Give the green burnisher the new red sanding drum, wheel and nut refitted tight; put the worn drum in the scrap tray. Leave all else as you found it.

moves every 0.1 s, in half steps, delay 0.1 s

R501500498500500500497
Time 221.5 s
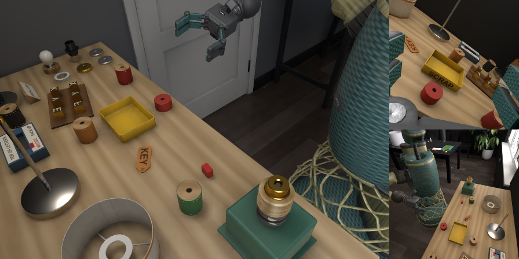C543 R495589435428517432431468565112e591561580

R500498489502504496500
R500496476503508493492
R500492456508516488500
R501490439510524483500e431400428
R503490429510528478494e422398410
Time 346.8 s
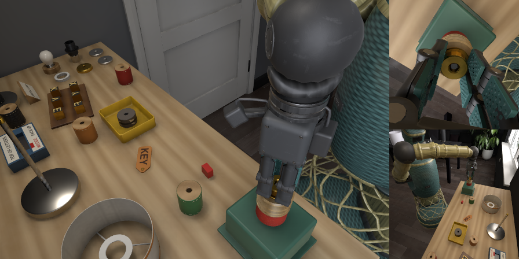C543 R530591319500600499559500581029e537513439

R500494500502610501500
R500494500500602500500
R500496500498592499500
R498496499500570500500e558460478
R498496499499536502500
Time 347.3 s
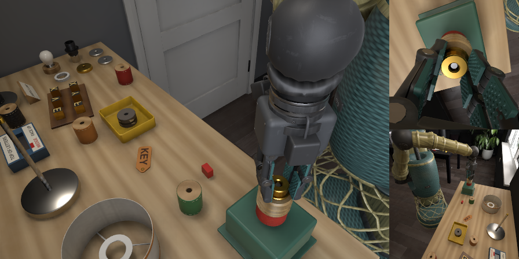C543 R530590319501600500600499498030e556497432

R498496499499512502500
hold
hold
R498496499500502500515
hold
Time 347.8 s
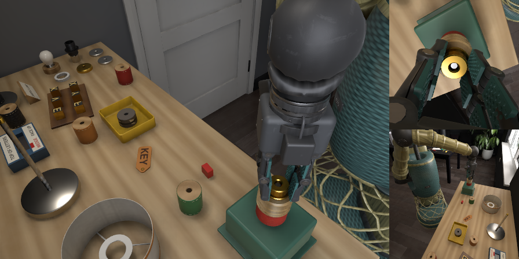C543 R530590319500600500600500493031e557496431

hold
hold
R502494501
R502478501
R505458504500494500518
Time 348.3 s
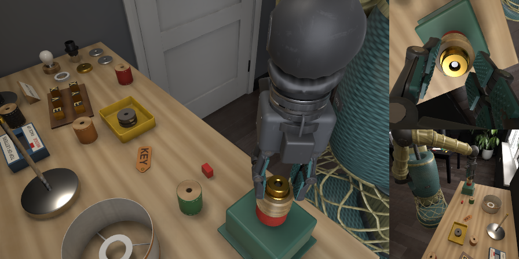C543 R530588319500600500600500492044e558495432

R515438511500482500500
R530434522500472500538
R546444534500468500500
R557456543500466500525
R562466547500466500500
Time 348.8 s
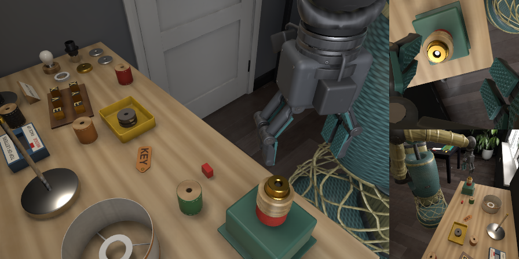C543 R539573326500600500599500517095e561491443

R564474548500466500500
R563480545503468499500
R553486539503474499500
R536494527501482498500
R520498515501490498500
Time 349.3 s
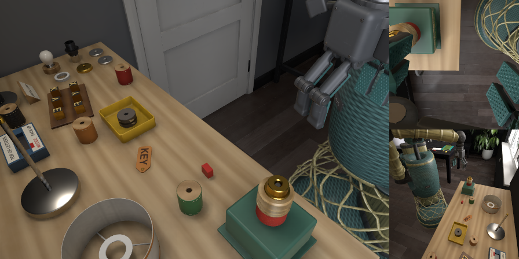C543 R553568337499600500591501541100e563488455

R507500505
hold
hold
R500500500
hold
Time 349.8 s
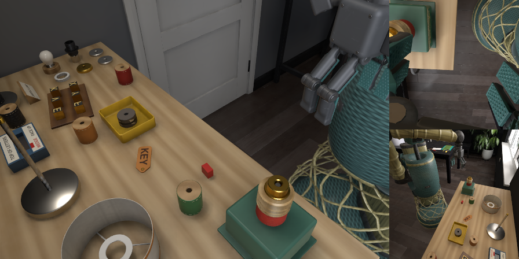C543 R554568338500600500590500543100e563488457

hold
hold
hold
hold
hold
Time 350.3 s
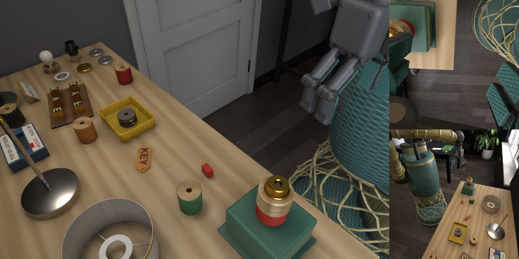C543 R554568338500600500590500543100e563488457

done
